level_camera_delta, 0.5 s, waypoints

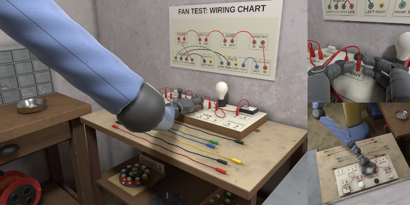R 174 433 1297, 47 11 88, 89 -4 -46, 17, tips 0 -20 158, 15 18 160, -15 20 160. Base. Camera 496, -1 32 95, 100 4 0

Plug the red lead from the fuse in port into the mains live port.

R472455451486496504509t500495500i500506500m500504499 B500500500
